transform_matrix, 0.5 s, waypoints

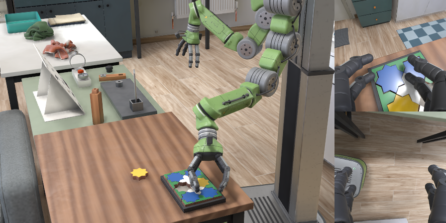R 334 -381 129, 19 -8 -98, 27 -95 14, 126, tips 18 -74 147, 18 74 147, -18 74 147, -18 -74 147. L 454 635 54, 14 75 -65, 98 -18 1, 58, tips 18 37 147, 18 -37 146, -18 -36 146, -18 36 147. Base. Camera 729 1825 852, -12 -90 -41, -99 14 -3
right matrix: 0.943 0.271 0.193 0.334 0.291 -0.953 -0.084 -0.381 0.161 0.135 -0.978 0.129; gripper: 0.126; thumb: 0.018 -0.074 0.147; index: 0.018 0.074 0.147; middle: -0.018 0.074 0.147; ring: -0.018 -0.074 0.147
left matrix: 0.110 0.984 0.138 0.454 0.640 -0.176 0.748 0.635 0.760 0.007 -0.650 0.054; gripper: 0.058; thumb: 0.018 0.037 0.147; index: 0.018 -0.037 0.146; middle: -0.018 -0.036 0.146; ring: -0.018 0.036 0.147
base: 0.000 0.000 0.000

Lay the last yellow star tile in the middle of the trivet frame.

right matrix: 0.943 0.271 0.194 0.334 0.292 -0.953 -0.084 -0.381 0.162 0.136 -0.977 0.129
left matrix: 0.127 0.979 0.158 0.474 0.638 -0.203 0.743 0.621 0.760 0.007 -0.650 0.080; gripper: 0.059; thumb: 0.018 0.038 0.147; index: 0.018 -0.038 0.146; ring: -0.018 0.036 0.146
